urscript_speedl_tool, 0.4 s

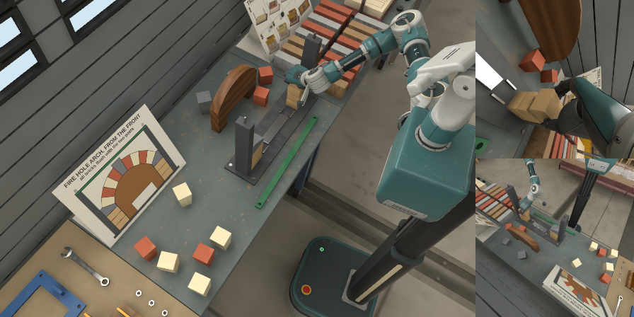R 248 1225 1077, 29 85 44, -83 0 55, 50, tips 16 14 125, 24 79 125, 6 79 125, -10 42 56, -22 42 51. Base. Camera 1369, 0 86 51, 100 -1 0

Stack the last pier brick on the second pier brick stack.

speedl(in_tool([-0.004, 0.007, 0.043, 0.00, 0.02, -0.03]), a=5)
rq_move(163)
set_thumb([0.000, 0.000, 0.000])
set_index([0.000, 0.000, 0.000])
set_middle([0.000, 0.000, 0.000])
set_ring([0.000, 0.000, 0.000])
set_little([0.000, 0.000, 0.000])
set_base([0.000, 0.000, 0.000])
